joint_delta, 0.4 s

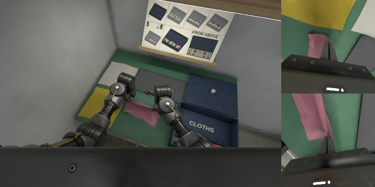R joints 10 -2 -29 87 23 -98 -64, 444 -106 58, 0 0 -100, 94 -34 0, 2. L joints 20 -8 -21 71 -3 -93 96, 512 74 58, 0 0 -100, 94 -34 0, 2. Torso joints 939. Base. Head 0 60. Camera 117 0 818, 50 0 -87, 0 -100 0

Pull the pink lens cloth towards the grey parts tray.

R529481547431481537474498 L554483505388507558496503 B500500500 E501500
